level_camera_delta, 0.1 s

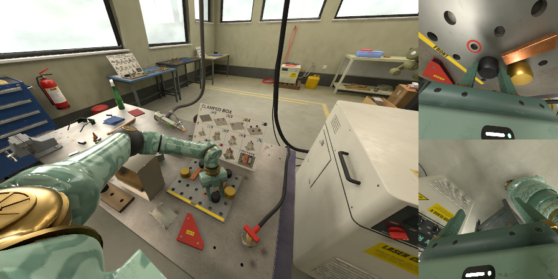R 505 354 -193, -1 100 -1, -85 -1 -53, 110. L 27 573 345, 10 94 -33, 95 0 30, 44. Base. Head 33 37. Camera 606, 0 60 80, 100 0 0

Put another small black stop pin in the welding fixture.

R500500500 L498502500500500500511 B500500500
